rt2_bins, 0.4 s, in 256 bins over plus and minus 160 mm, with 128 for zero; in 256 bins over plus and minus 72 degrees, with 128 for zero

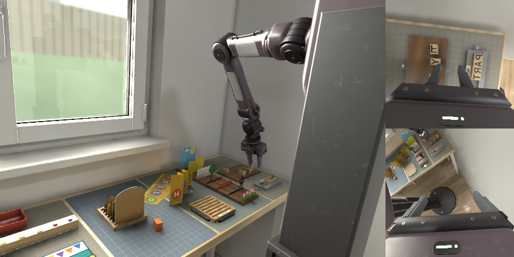R 373 -113 470, 0 54 -84, 93 -31 -19, 110. L 349 527 74, 37 6 -93, 15 -99 0, 39. Base. Camera -612 -185 486, 60 76 -23, 79 -60 9

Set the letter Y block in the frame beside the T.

0 128 128 128 128 128 128 0 131 159 120 130 110 129 165 128 128 128
